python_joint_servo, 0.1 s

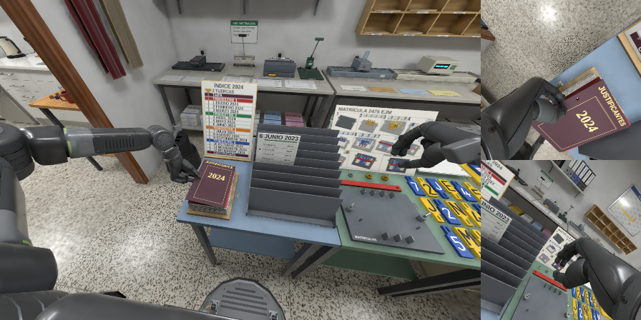R joints 128 89 -102 139 -115 71 -126, 387 -323 342, 34 -1 -94, 94 -2 34, 14, tips 15 32 124, 23 61 125, 6 62 126, -10 40 66, -22 39 59. L joints 99 55 -120 96 104 -59 126, 457 242 85, 2 -76 -65, 2 -65 76, 0, tips 15 -41 124, 24 -55 126, 6 -55 126, -10 -43 56, -22 -42 51. Torso joints 376. Base. Head 8 45. Camera 72 11 601, 70 10 -71, 14 -99 0
right.servo_j([2.238, 1.560, -1.785, 2.423, -2.009, 1.242, -2.192])
right.gripper.move(0.014)
right.move_thumb(0.015, 0.032, 0.124)
right.move_index(0.023, 0.061, 0.125)
right.move_middle(0.006, 0.062, 0.126)
right.move_ring(-0.010, 0.040, 0.066)
right.move_little(-0.022, 0.039, 0.059)
left.servo_j([1.733, 0.961, -2.100, 1.684, 1.808, -1.034, 2.198])
left.gripper.move(0.000)
left.move_thumb(0.015, -0.041, 0.124)
left.move_index(0.024, -0.055, 0.126)
left.move_middle(0.006, -0.055, 0.126)
left.move_ring(-0.010, -0.043, 0.056)
left.move_little(-0.022, -0.042, 0.051)
torso.move(0.376)
base.move(0.000, 0.000, 0.000)
head.move(0.141, 0.786)

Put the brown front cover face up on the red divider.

right.gripper.move(0.015)
right.move_middle(0.006, 0.062, 0.125)
right.move_little(-0.021, 0.039, 0.059)
left.servo_j([1.737, 0.966, -2.105, 1.702, 1.790, -1.023, 2.243])
left.move_thumb(0.017, -0.055, 0.119)
left.move_index(0.022, -0.044, 0.122)
left.move_middle(0.006, -0.046, 0.121)
left.move_ring(-0.010, -0.044, 0.055)
left.move_little(-0.021, -0.041, 0.051)
